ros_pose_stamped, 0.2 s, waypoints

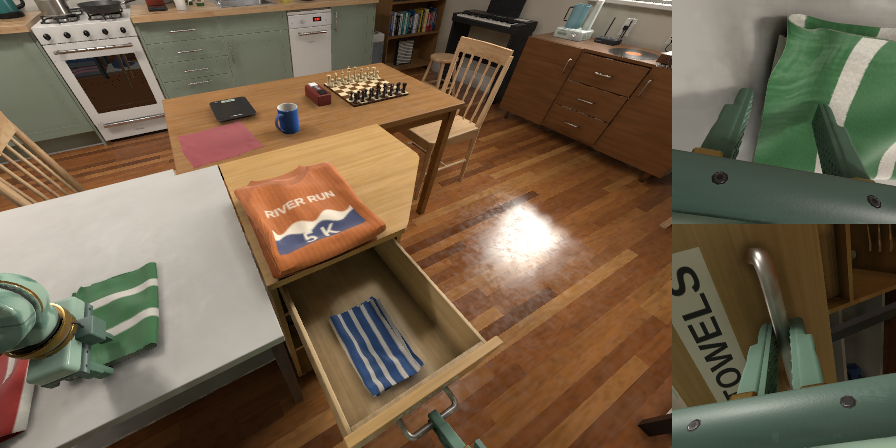R 278 -195 635, 84 42 -35, -31 -17 -93, 12. L 353 409 782, 12 7 -99, 89 43 13, 50. Base. Head 0 46. Camera 184 0 1285, 70 0 -72, 0 -100 0
right_pose: {position: {x: 0.2784, y: -0.1951, z: 0.6345}, orientation: {x: -0.702, y: 0.430, z: -0.302, w: 0.481}}
right_gripper: {position: 0.0116}
left_pose: {position: {x: 0.3529, y: 0.4087, z: 0.7816}, orientation: {x: 0.532, y: 0.844, z: 0.059, w: 0.032}}
left_gripper: {position: 0.0504}
base: {forward: 0.0000, left: 0.0000, turn_left: 0.000}
head: {pan: 0.000, tilt: 0.800}

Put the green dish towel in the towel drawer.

right_pose: {position: {x: 0.2815, y: -0.1943, z: 0.6352}, orientation: {x: -0.700, y: 0.430, z: -0.303, w: 0.482}}
right_gripper: {position: 0.0061}
left_pose: {position: {x: 0.3531, y: 0.4087, z: 0.7801}, orientation: {x: 0.532, y: 0.844, z: 0.059, w: 0.032}}
